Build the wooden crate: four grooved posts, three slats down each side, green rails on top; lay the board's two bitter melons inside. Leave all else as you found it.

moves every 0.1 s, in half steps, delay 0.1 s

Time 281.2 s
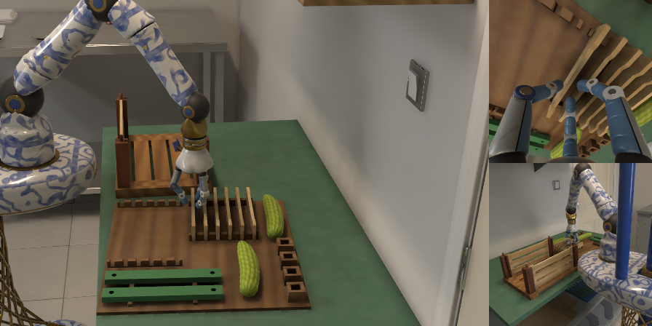C526 R475724648500600500600500507026t500479646i518510646m482511646e423602668

R500528500
R500522500
R500516500
R500508500
hold
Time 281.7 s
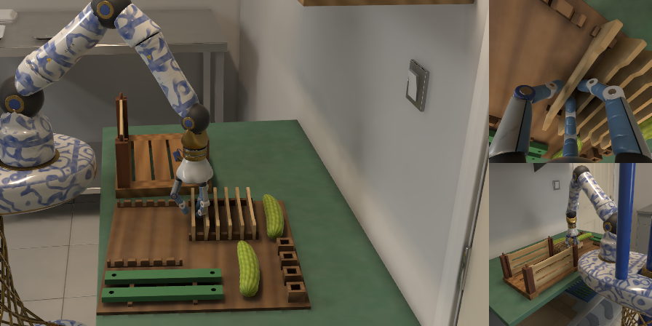C526 R475729648500600500600500507026t500479646i518510646m482511646e426605667

hold
R500500500t500502500i498499500m502499500
Rt500508500i493496500m506496500
Rt500507500i495497500
Rt500507497i491495496m508495496
Rt500501500i498499500m501499500
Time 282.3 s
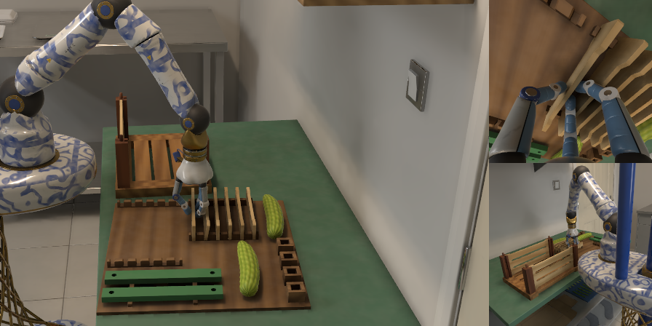C526 R475729648500600500600500507013t500485646i512507646m487507646e426605667

Rt500499501i501500501m503498501
Rt500498501m501499502
Rm503498500
Rt500509496i490494495m508495495
Rt500519491i478487486m519488486
